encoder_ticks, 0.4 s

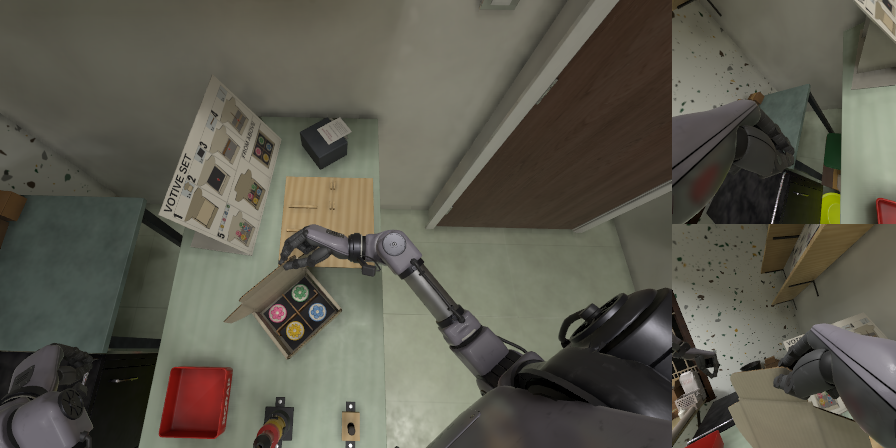R joints -16 2 112 82 -50 -22, 406 -54 252, 11 92 -38, 91 6 41, 0, tips 16 43 124, 21 56 126, 5 52 125, -11 40 59, -27 38 54. L joints 1 25 108 21 -70 8, 487 386 229, 0 0 -100, -100 0 0, 0, tips 15 -41 124, 21 -51 125, 5 -49 125, -12 -41 60, -27 -38 54. Torso joints 643. Base. Camera 205 -34 930, 29 -22 -93, -60 -80 0
1871,2076,3327,2984,1476,1793,0,16,43,124,21,56,126,5,52,125,-11,40,59,-27,38,54,2054,2332,3281,2289,1246,2140,0,15,-41,124,21,-51,125,5,-49,125,-12,-41,60,-27,-38,54,643,0,0,2048

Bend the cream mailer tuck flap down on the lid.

1892,2133,3168,3378,1444,1284,0,20,77,105,19,33,115,5,34,115,-11,41,57,-27,39,52,2053,2334,3283,2289,1246,2141,0,16,-45,123,21,-49,125,5,-48,125,-12,-41,60,-27,-38,55,643,0,0,2048
